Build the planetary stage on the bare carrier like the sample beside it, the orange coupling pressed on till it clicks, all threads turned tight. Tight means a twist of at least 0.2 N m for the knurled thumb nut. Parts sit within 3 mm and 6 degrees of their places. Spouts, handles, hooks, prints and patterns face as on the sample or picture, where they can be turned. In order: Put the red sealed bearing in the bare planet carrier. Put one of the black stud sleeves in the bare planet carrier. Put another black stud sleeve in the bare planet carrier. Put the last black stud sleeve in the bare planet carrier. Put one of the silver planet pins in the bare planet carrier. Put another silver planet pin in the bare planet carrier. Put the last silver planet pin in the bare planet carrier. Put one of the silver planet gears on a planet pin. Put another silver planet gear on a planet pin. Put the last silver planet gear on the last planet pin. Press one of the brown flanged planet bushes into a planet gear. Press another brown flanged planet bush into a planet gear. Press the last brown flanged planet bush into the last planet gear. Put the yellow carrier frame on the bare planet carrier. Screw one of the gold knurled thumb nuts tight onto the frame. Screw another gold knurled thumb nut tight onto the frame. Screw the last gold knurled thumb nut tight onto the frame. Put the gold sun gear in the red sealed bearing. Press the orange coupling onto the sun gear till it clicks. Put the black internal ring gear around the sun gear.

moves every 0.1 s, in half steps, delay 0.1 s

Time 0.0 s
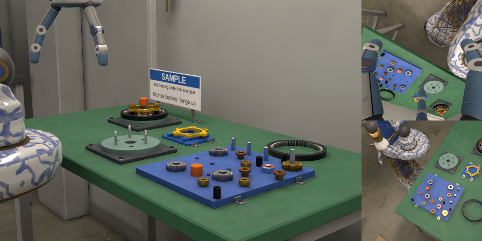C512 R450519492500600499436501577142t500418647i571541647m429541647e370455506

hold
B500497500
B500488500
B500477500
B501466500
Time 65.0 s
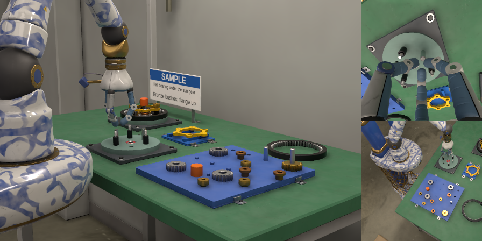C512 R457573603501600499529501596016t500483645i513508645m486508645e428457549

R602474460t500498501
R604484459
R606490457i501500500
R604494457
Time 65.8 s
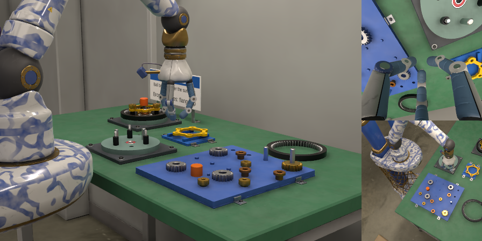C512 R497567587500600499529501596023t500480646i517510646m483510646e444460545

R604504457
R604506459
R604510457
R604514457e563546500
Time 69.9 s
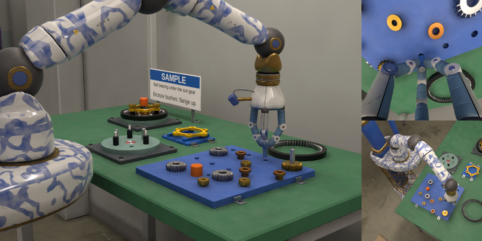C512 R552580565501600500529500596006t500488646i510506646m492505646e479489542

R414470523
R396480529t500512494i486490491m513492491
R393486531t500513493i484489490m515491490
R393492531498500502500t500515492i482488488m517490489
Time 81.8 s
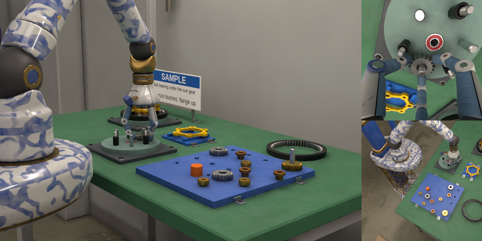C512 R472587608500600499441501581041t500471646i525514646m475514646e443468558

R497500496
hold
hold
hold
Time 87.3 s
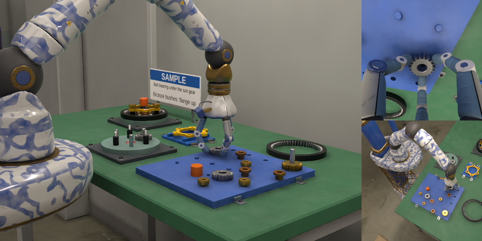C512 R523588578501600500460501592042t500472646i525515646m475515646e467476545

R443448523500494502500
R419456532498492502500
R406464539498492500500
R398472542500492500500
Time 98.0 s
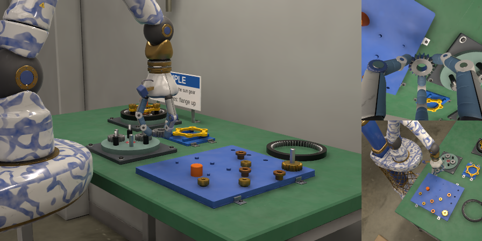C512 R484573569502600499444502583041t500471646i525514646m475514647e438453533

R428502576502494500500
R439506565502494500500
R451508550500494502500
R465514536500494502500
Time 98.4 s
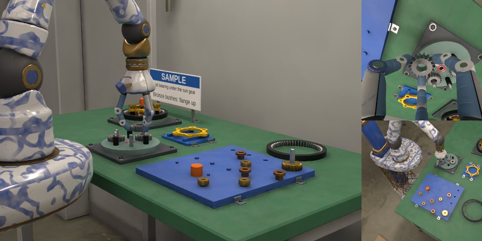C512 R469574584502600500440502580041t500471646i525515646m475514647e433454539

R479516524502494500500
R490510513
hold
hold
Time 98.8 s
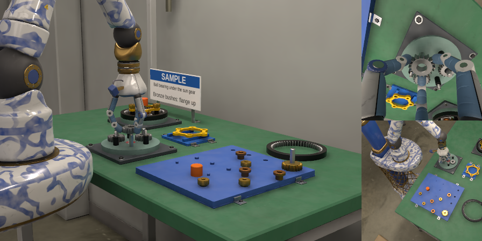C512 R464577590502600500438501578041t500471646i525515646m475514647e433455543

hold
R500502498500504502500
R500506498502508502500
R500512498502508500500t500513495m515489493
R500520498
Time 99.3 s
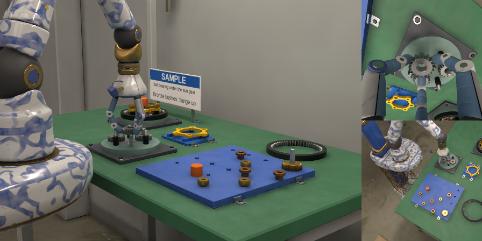C512 R464578590501600500440500580041t500471646i525515646m475514647e434456543

R500526500
R500530500
R500526500
R500520498
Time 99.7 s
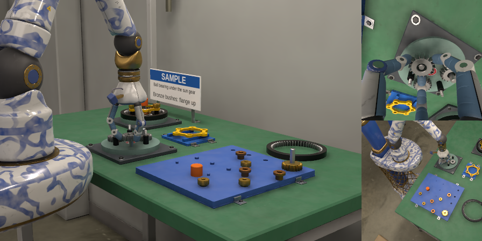C512 R464583590501600501441500581041t500471646i525515646m475514647e435457546

R500514500
R500510500
hold
hold
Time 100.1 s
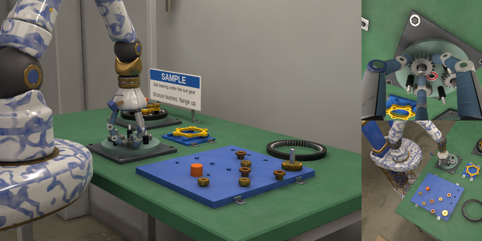C512 R464587590501600501441500581041t500471646i525515646m475514647e437459548

hold
R500500498
hold
R500498498
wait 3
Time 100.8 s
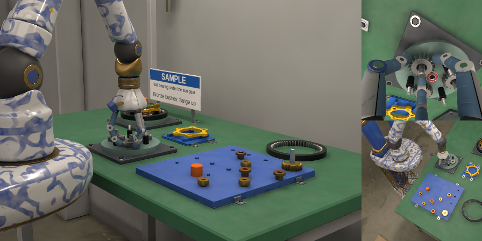C512 R464587590501600501441500581041t500471646i525515646m475514647e437459548

R500500500t500507498i492495497m508494497
Rt500499500i499500500m501500500
Ri501500500m499500500
Rt500499500i501501500m499501500
Rt500498500i502501500m499501500
Rt500498500i502501500m498501500
Rt500494500i506503500m495503500
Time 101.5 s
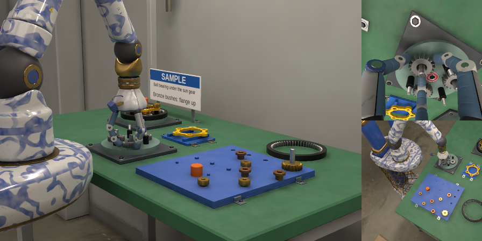C512 R464587590501600501441500581048t500468647i527516646m473516647e437459548

Rt500496500i505503500
Rt500497500i504502500
Ri503501500
Ri502501500
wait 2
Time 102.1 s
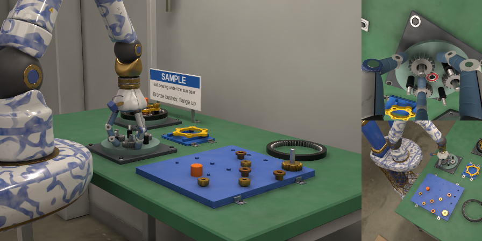C512 R464587590501600501441500581058t500464647i533519646m468518647e437459548

R500474500t500505500i496498501m505497500
R504446499i491495500
R525430493t500505500i496498500m505497500
R550430486t500505500i495497500m505497500
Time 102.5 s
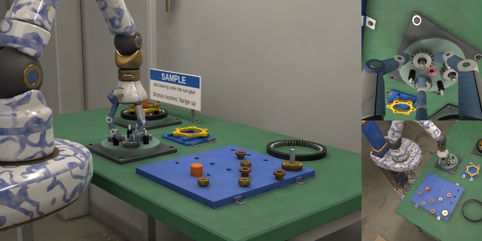C512 R465580589501600501441500581049t500468647i528516647m472516647e435457545

R575448477t500503499i496498499m505498499
R592466471498498500500t500507498i490494497m510495497
R602482471t500502499i498499499m502499499
R604490471t500499501i501501501m498501501
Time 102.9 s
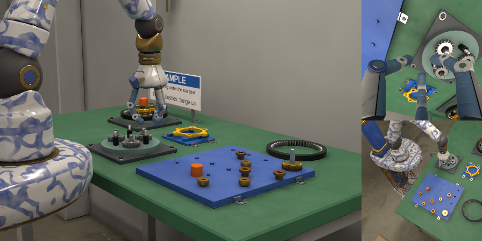C512 R481570585501600500441500580033t500474645i521512645m480512645e437455538

R603496469500500500500
R603498469m497501501e547524508
R603502469
R602506471500498498500
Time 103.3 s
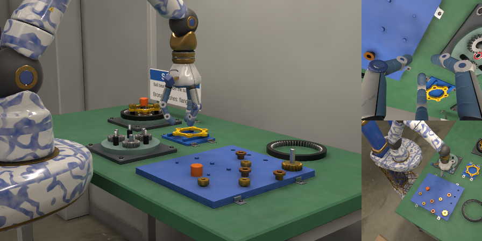C512 R505569577500600500440500580040t500472647i524514647m476514647e450460539

R602512471
R600518470
R599526470
R592534471
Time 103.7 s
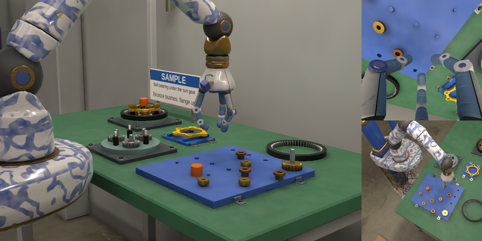C512 R524572572500600500440500580040t500472647i524514647m476514647e460467540

R571542479
R546542488
R521528495
hold
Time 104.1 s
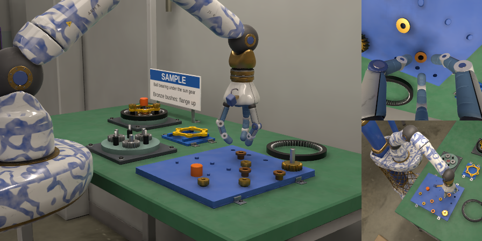C512 R537580568500600500440500580040t500472647i524514647m476514647e472478540

hold
hold
R498516502
R498532502
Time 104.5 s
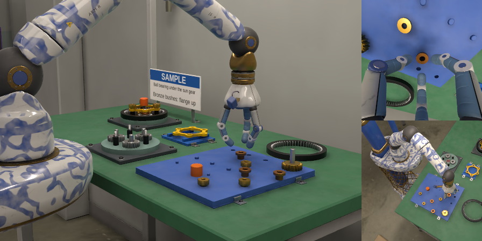C512 R537581568501600500440501580040t500472647i524514647m476514647e472477540

R498536502
R498528500
R500516498
hold
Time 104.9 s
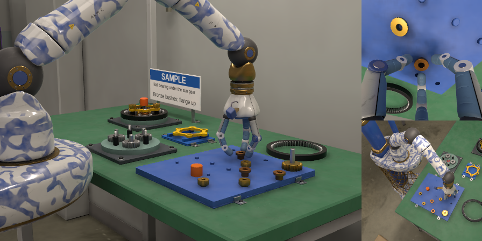C512 R537587568501600500440501580040t500472647i524514647m476514647e473480541

R500500500
hold
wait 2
Rt500505500i496497500m505497500
hold
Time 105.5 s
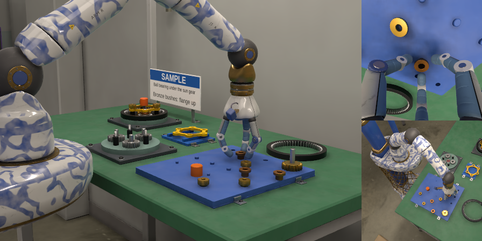C512 R537588568501600500440501580040t500472647i524514647m476514647e474480541

Rt500505500i495497500m505497500
Rt500505500i495497500m505497500
Rt500505500i495497500m505497500
Rt500505500i495497500m505497500
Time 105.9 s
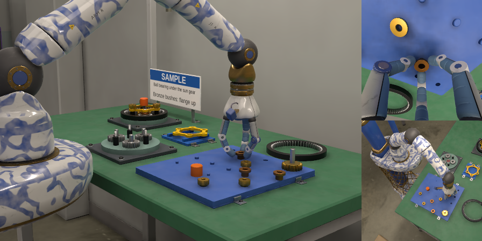C512 R537588568501600500440501580026t500479647i518510647m482510647e474480541

Rt500503499i496498498m505498498
Rt500508496i490494494m511494494
Rt500513493i484491490m516491490
Rt500513493i483491490m517490490
R498488500i483491491
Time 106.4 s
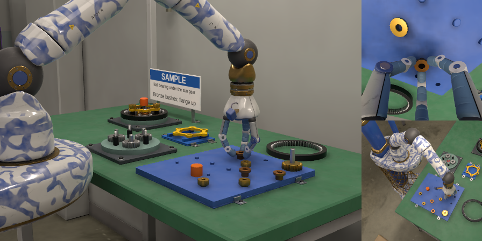C512 R537588568501600500440501580022t500481646i517509646m484509646e474480541

R496470503m516491491
R480454514
R458448527
R434452540
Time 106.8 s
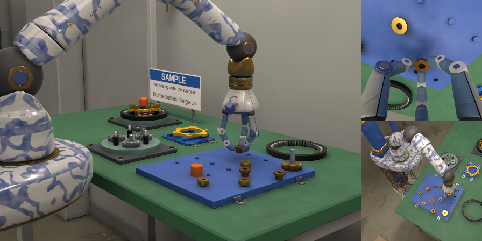C512 R534581570501600500440501580022t500481646i517510646m484509646e469475541

R417460548498498502500
R408470555e439462521
R406476559
R404482558
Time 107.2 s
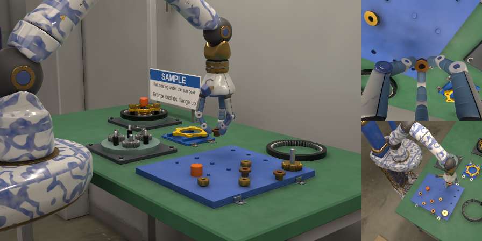C512 R520574578501600499439501579022t500481646i517510646m484509646e460468543

R404488556
R404492558
R404494560
R404498558
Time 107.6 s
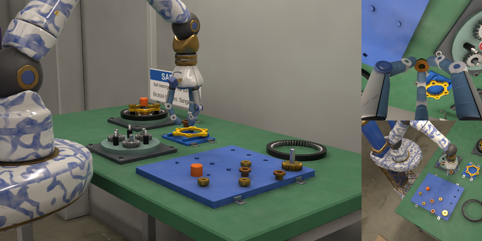C512 R497571592501600499439501579022t500481646i517510646m484509646e446462547

R404502558
R413506554
R428508543
R448510532
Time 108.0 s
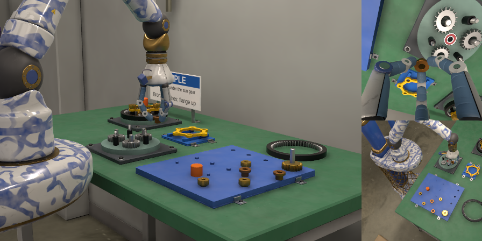C512 R480572603501600499439501579022t500481646i517510646m484509646e440461550

R465514522
R478514513t500512495i484490491m517492491
hold
hold
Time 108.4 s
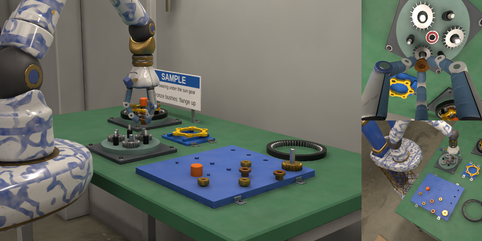C512 R472575608501600499439501579022t500481646i517510646m484509646e438462553

hold
hold
R500500500
R500502500
R502506500
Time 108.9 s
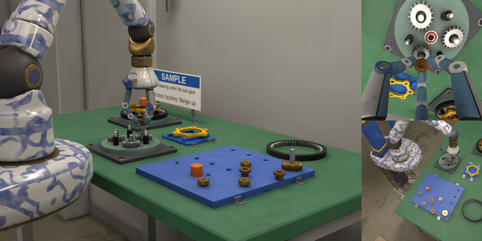C512 R471575608501600500439501579022t500481646i517509646m484509646e438462553

R502508500
R502510500
R500510500
R500510500
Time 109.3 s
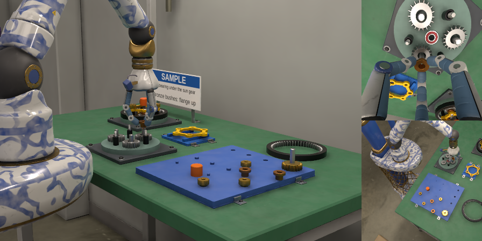C512 R472577608501600500439501579022t500481646i517509646m484509646e438463554

R500512500
R500512498
R500512498m516491491
R500510500
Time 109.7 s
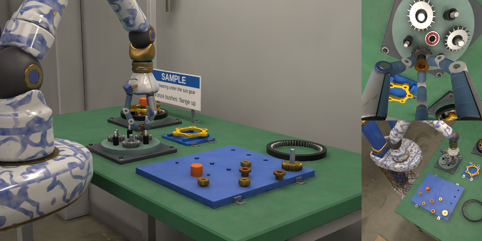C512 R472579608501600500439501579022t500481646i517509646m484509646e439464555

R498510500
R498510500
R500510498
R500512498498500500500
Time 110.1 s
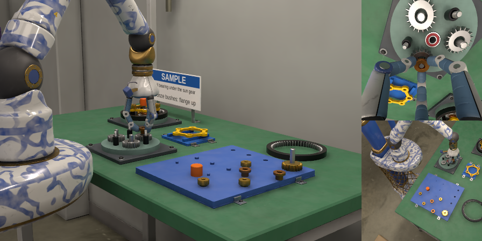C512 R472581608501600500439501579022t500481646i517509646m484509646e439465556

R500512500
R500514500e497508510
R500514500e497506510
R500500500e502500498
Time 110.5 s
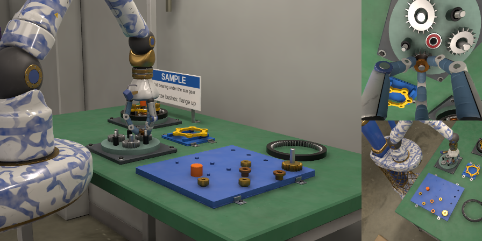C512 R472583608501600499439501579022t500480646i517509646m484509646e440466557

Re504498497
hold
Ri483492491m515491492
R500500500
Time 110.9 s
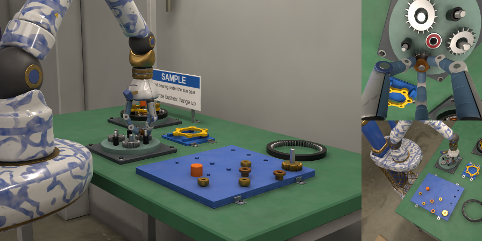C512 R472583608501600499439501579022t500480646i517509646m484509646e440466557

hold
hold
R500498500t500509496i488494495m511494495
R500496500t500503499i496498499m503498499
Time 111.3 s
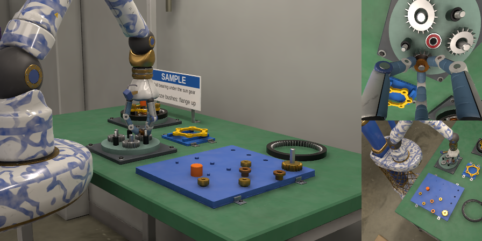C512 R472583608501600499439502579022t500480646i517509646m484509646e440466557

R500492500t500499500i501500500m499500500
R500488500t500499500i501500500m499500500
R500484500t500498499i501501499m499501499
R500484500t500498499i502501499m499501499
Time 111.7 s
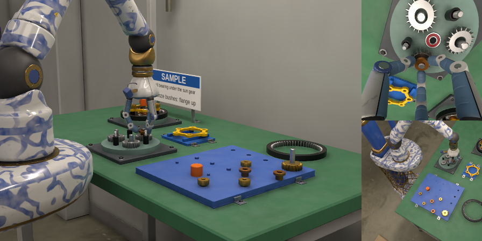C512 R472581608501600499439501579026t500479647i518510647m482509647e440465556

R500490500t500497500i503502500m497503500
Rt500497501m497503501
Rm497502501
hold
Rt500503500i498499500m502499500
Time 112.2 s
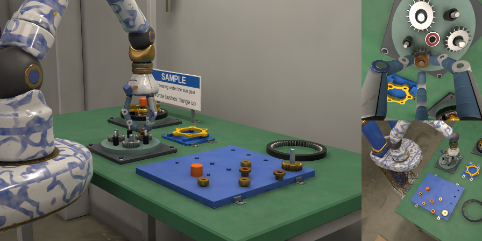C512 R472580608501600499439502579033t500475647i521512646m479512647e439464556

Rt500509500i493496500m505497500
Rt500506500i492496500
Rt500506500i496498500m505497500
Rt500504500i496498500m505497500
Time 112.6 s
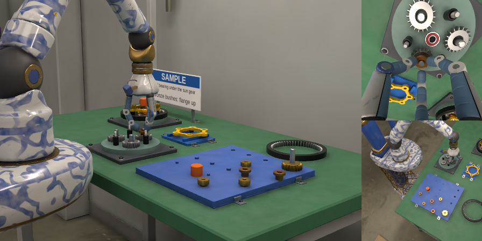C512 R472580608501600499439502579021t500482647i515509646m483510647e439464556

Rt500503499i497499499m503498499
Rt500507497i491495496m508495496
Rt500501500i499500500m501499500
Rt500499501
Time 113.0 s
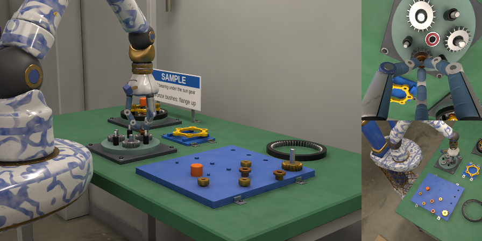C512 R472580608501600499439502579007t500488645i509506644m489506645e439464556

R500504498
R500508498i502501501
R500510500
R500512500
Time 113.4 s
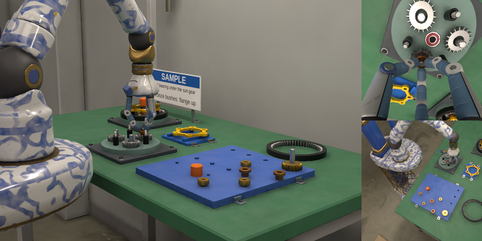C512 R472580608501600499439501579012t500486647i512507646m488507646e439465556

R500516498m499501501
R500516498i501501501
R500518498
R500518498
